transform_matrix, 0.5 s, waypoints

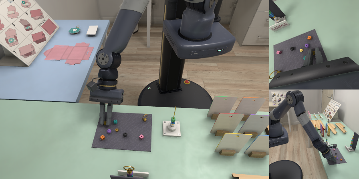R 435 -482 20, 57 -22 -79, -35 -94 0, 12. Camera 819 -419 566, -69 9 -72, 18 98 -4
matrix: 0.743 -0.346 0.574 0.435 -0.271 -0.938 -0.215 -0.482 0.613 0.005 -0.790 0.020; gripper: 0.012

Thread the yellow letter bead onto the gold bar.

matrix: 0.745 -0.360 0.562 0.442 -0.282 -0.933 -0.223 -0.440 0.605 0.008 -0.796 0.070; gripper: 0.009
